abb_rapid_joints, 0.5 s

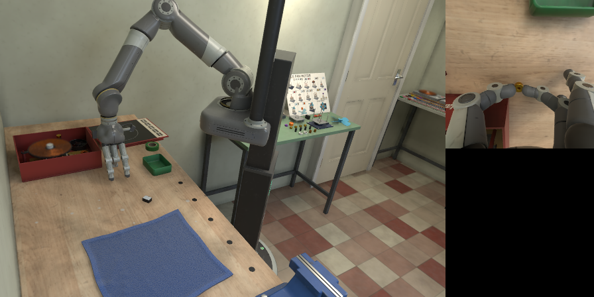R joints -3 51 41 109 -59 46 -78, 461 311 906, -5 3 -100, -75 66 6, 11, tips 0 -19 158, 30 95 176, 0 14 160, -30 95 176. Torso joints 861. Base. Camera -201 1317 1615, 19 -87 -46, -96 -27 12
MoveAbsJ [-3.3,51.2,40.9,109.3,-59.3,45.7,-78.1], vmax, fine, tool0;
g_MoveTo 10.6;
Set_thumb [0.0,-19.5,158.0];
Set_index [30.3,95.0,176.5];
Set_middle [0.0,14.4,160.1];
Set_ring [-30.3,95.5,176.3];
Set_torso [861.3];
Set_base [0.0,0.0,0.0];

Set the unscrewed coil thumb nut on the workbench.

MoveAbsJ [-3.6,51.6,40.4,109.3,-59.6,44.9,-77.5], vmax, fine, tool0;
g_MoveTo 0.0;
Set_thumb [0.0,-13.6,154.8];
Set_index [30.3,94.9,176.6];
Set_middle [0.0,4.5,154.9];
Set_ring [-30.3,95.1,176.4];
